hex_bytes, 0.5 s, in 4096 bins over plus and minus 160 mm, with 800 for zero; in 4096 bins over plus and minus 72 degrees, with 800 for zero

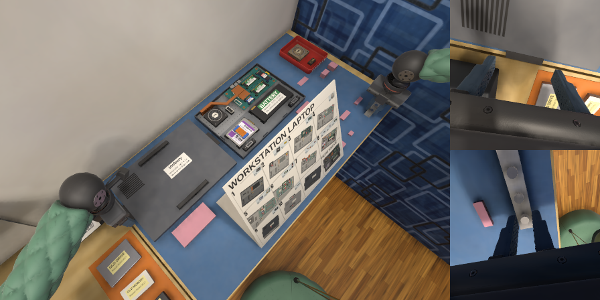R 518 765 519, 0 100 0, 71 0 -71, 21. L -319 726 145, 0 100 0, 71 0 -70, 80. Base. Camera 793, -2 90 43, 100 2 0

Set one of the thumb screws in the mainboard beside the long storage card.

7FE8017FF7FD7FE801FFF7FE8047FD80080080045B800800800
